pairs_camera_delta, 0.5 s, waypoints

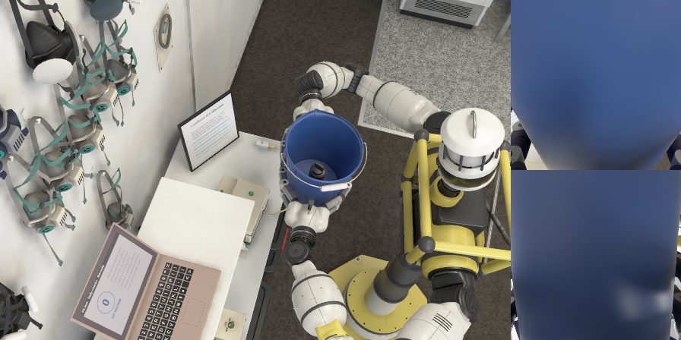R 225 -42 1880, 5 86 -51, 100 -2 7, 202, tips 30 -123 230, 29 118 232, -29 125 228, -29 -129 225. L 211 27 1944, 20 -77 61, 98 21 -5, 202, tips 30 123 228, 29 -115 232, -29 -107 238, -29 115 234. Camera 2128, 6 -52 -85

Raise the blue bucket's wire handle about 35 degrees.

R: position x=+0 y=+0 z=-1 rotation rx=-0.1 ry=+0.0 rz=+0.1 grip=-1 thumb thumb_x=+0 thumb_y=+29 thumb_z=+8 index index_x=+0 index_y=-46 index_z=+10 middle middle_x=+0 middle_y=-45 middle_z=+11 ring ring_x=+0 ring_y=+41 ring_z=+12 | L: position x=+0 y=-1 z=-1 rotation rx=-0.3 ry=+0.1 rz=-0.2 thumb thumb_x=+0 thumb_y=+20 thumb_z=-12 index index_x=+0 index_y=-24 index_z=-13 middle middle_x=+0 middle_y=-30 middle_z=-18 ring ring_x=+0 ring_y=+26 ring_z=-17
